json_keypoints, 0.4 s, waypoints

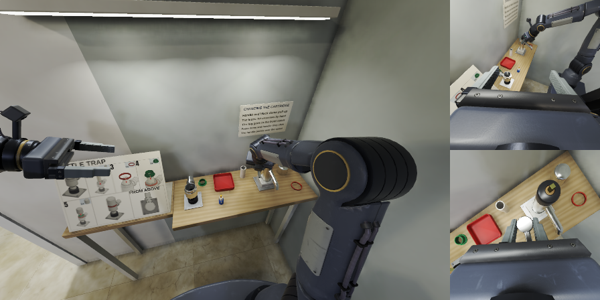R 542 -267 170, 42 -22 -88, -45 -89 1, 33. L 398 236 425, 24 -87 -43, -94 -32 12, 110. Base. Camera 57 -15 684, 77 -14 -62, -17 -98 0
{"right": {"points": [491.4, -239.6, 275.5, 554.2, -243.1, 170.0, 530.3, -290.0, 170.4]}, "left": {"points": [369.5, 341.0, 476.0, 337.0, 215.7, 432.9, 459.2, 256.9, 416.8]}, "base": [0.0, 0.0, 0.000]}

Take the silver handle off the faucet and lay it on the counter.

{"right": {"points": [486.4, -199.4, 181.1, 535.9, -230.2, 75.7, 522.6, -245.3, 75.8]}, "left": {"points": [369.6, 341.5, 475.8, 337.1, 216.2, 432.7, 459.3, 257.4, 416.7]}, "base": [-0.1, 0.1, 0.000]}
